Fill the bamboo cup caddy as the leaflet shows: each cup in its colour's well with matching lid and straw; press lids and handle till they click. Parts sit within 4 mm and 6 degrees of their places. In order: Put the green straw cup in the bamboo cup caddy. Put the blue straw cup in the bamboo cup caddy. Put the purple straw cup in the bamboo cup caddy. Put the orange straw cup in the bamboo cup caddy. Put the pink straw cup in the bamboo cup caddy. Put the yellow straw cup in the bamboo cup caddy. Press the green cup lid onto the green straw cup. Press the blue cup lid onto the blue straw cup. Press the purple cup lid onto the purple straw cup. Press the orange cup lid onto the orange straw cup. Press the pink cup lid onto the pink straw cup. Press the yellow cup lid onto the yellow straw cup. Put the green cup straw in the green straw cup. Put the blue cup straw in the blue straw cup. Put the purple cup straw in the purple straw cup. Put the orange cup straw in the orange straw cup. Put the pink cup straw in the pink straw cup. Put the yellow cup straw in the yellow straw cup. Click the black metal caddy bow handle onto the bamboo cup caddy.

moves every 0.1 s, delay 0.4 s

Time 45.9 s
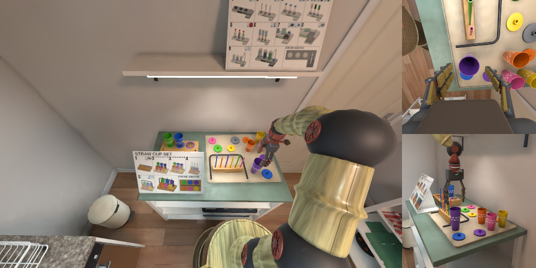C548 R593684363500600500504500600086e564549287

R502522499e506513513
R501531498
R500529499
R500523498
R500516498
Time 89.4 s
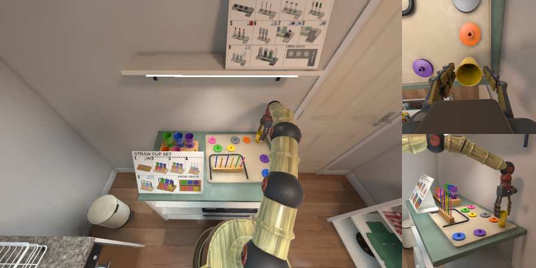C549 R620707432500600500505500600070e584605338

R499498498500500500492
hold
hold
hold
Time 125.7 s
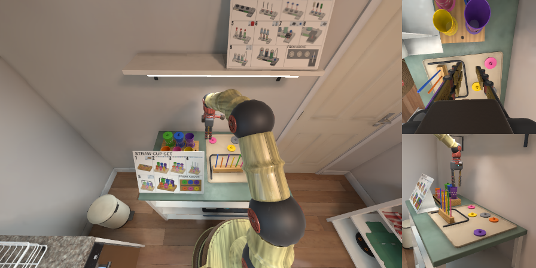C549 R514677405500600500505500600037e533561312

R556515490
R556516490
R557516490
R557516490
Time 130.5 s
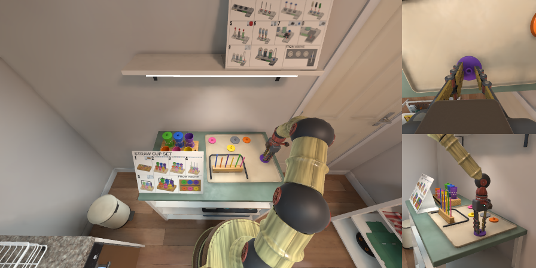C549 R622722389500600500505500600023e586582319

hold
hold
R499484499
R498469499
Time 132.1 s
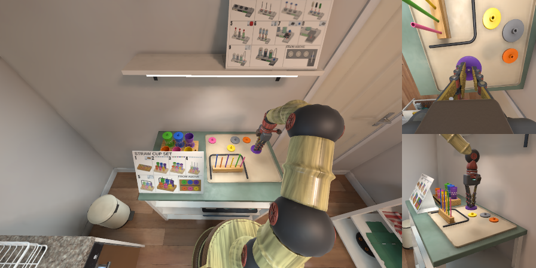C548 R593690389500600500505500600016e568561307

R443488499
R444489500
R444490500
R443491500
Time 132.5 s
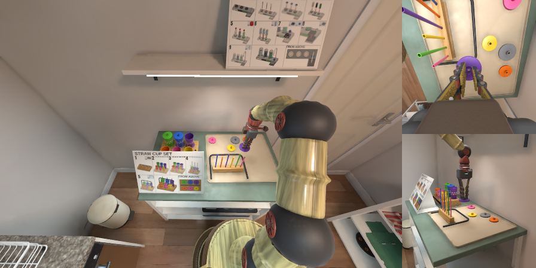C548 R571684389501600500505500600016e558556303

R443493499
R443493500
R444494501
R444494502
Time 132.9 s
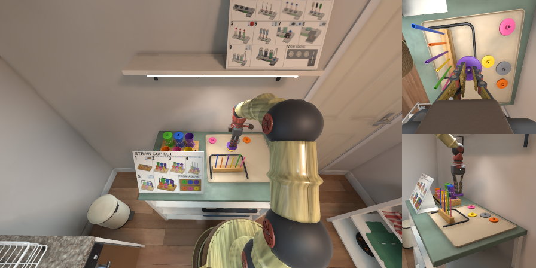C548 R546680389501600500505500600016e546553301

R444495502
R444496502
R444498502
R444499503
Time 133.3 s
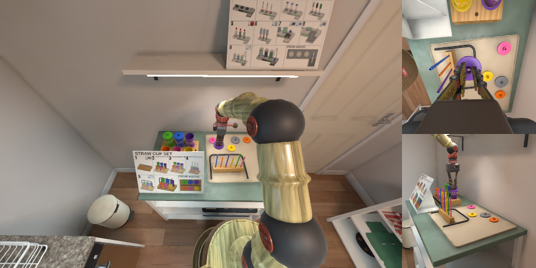C548 R525679390501600500505500600016e539553301

R446500504
R448501505
R455502506
R462502505
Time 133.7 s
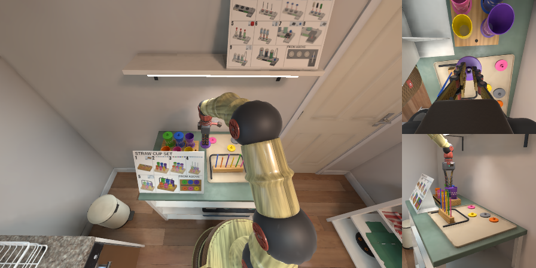C548 R500678391501600500505500600016e527556304

R472501505
R480501503
R491500501
R497499500
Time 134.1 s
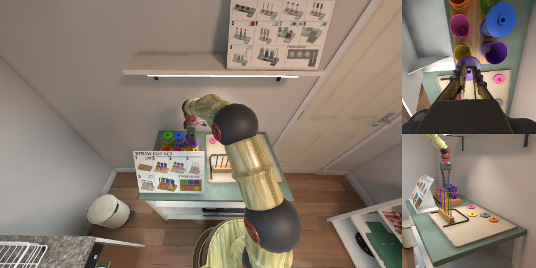C549 R481679393501600499505500600016e519561308

hold
hold
hold
hold
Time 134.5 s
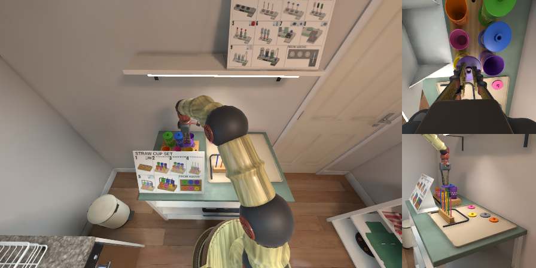C549 R476680394500600500505500600016e516563309

R503498499
hold
R503498498
hold
hold
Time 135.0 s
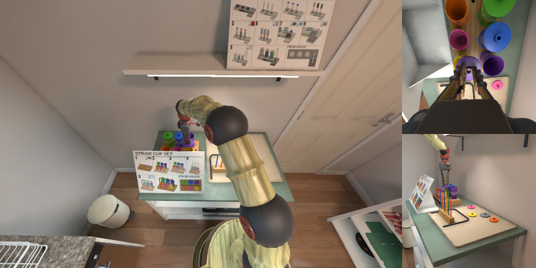C549 R475680394500600500505500600016e516563309

hold
hold
hold
hold
R502500511505500500500
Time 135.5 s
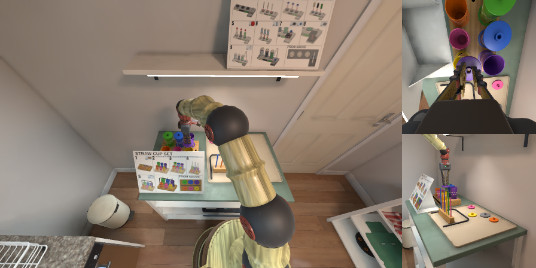C548 R476680394500600500505500600016e516563309

R502502523509500500500
R502504531513500499500
R502504531513500499500
R502503526511500500500
R502500520507500500500
R502499514
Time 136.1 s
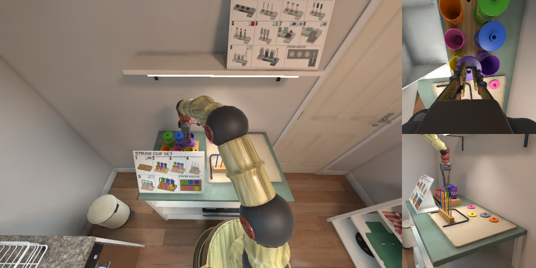C548 R476681399500600505505495600016e516564310

R501499510
R501500506497500501500
R501500504492500501500
R502501503489500501500
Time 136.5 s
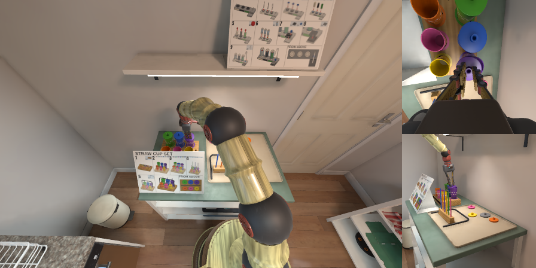C549 R477683410501598519505481598016e515567312

R502502502489500501500
R501501501491500501500
R501501500493500500500
R501504498
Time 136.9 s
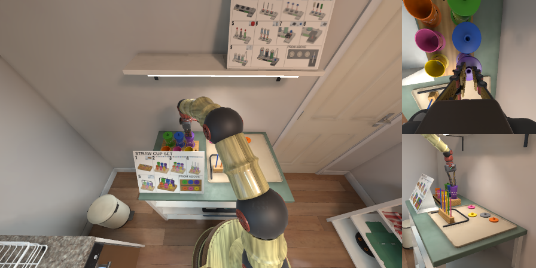C548 R476683413501599515505485599016e515569316

R501508498
R502512496
R502516497
R502516497
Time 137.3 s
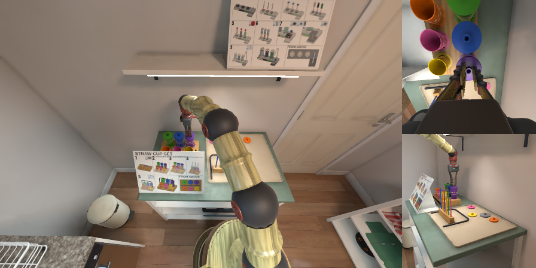C549 R477684414500600501505499600016e514576322

hold
hold
R502510497
R502505497
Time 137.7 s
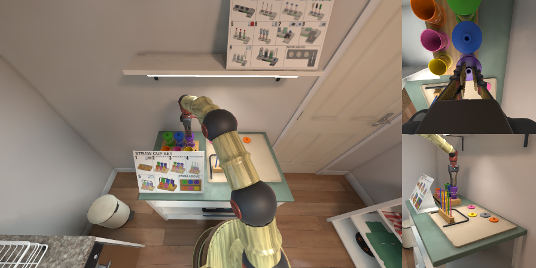C548 R476685415500600501505499600016e514577325

R502501497
R502498496499500500518
R502497496
hold
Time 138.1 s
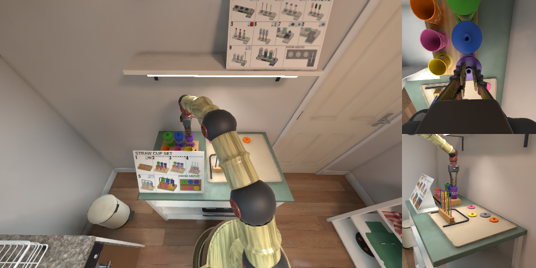C548 R476685416500600501505499600016e513577325

hold
hold
hold
hold
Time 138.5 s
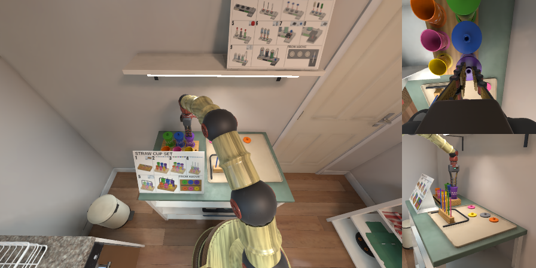C549 R477685414500600500505500600016e515576322

hold
hold
hold
R502485499
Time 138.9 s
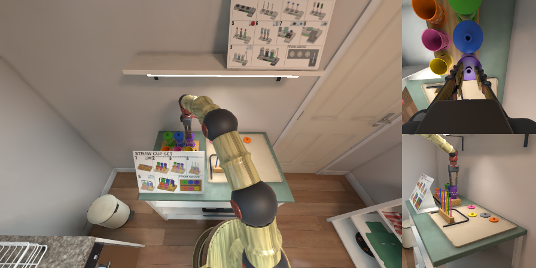C549 R477684413500600500505500600034e515576322

R505472499501500500503
R516463502
R531468503
R545478507
R553489509
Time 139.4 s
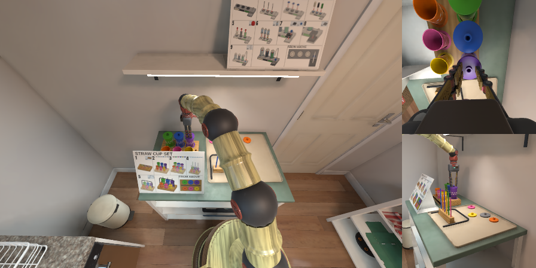C549 R477682413500600500505500600034e515576322

R556500509499500500500
R556504508
R555509508
R555511508
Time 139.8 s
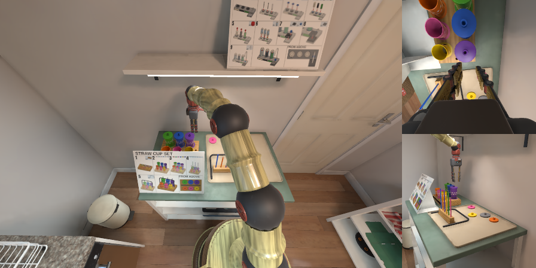C549 R493671417500600501505499600037e523569320

R555514508
R554515508
R553517508
R553518508
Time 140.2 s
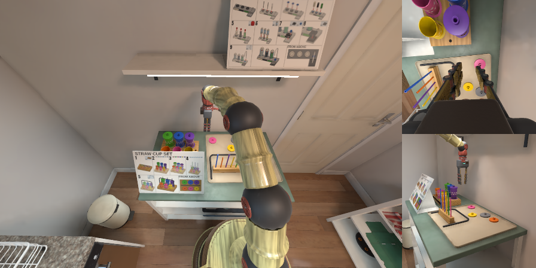C549 R511674420500600500505500600037e530569321

R553519507
R553520507
R552520508
R552522507
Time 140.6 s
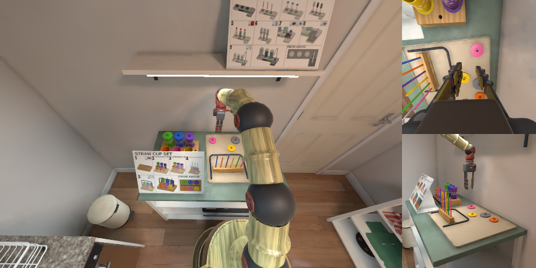C549 R535682424500600500505500600037e542573326

R551521508
R551522507
R551521508
R552521507
